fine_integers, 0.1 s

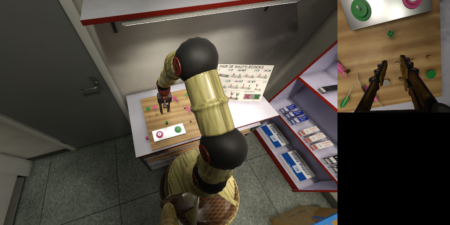R 535 10 90, -1 1 -100, 24 97 0, 34. Camera 41 168 902, 49 -19 -85, -35 -94 0
53530,965,8963,-3831,-31108,-65,3394

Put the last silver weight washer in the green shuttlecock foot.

58418,-2150,8897,-3833,-31193,11,3396
